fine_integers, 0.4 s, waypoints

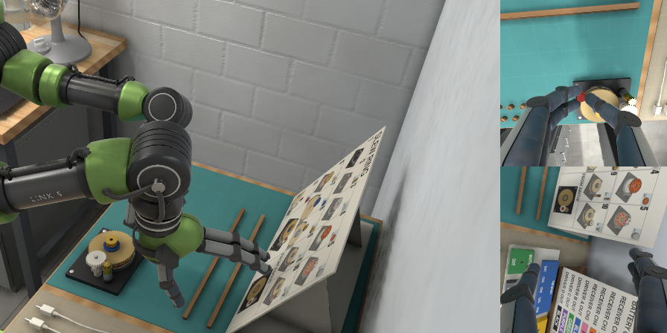R 639 -47 227, 59 19 -78, 75 23 62, 126, tips 0 -75 146, 12 74 147, -12 74 147. L 447 148 92, 0 0 -100, -26 -97 0, 5, tips 0 10 146, 12 -11 146, -12 -11 147. Camera 736 -550 854, -11 77 -62, 97 23 11
63907,-4748,22709,15652,21360,7504,12610,0,-7487,14558,1151,7368,14672,-1151,7368,14672,44669,14819,9234,31123,-4083,22,452,0,1033,14555,1152,-1145,14646,-1151,-1114,14655

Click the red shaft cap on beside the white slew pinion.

63903,-4765,22718,15651,21360,7503,12610,0,-7483,14560,1151,7361,14675,-1151,7361,14675,38724,7334,9301,31082,-4085,-31,56,0,631,14309,1152,-791,14503,-1151,-782,14512
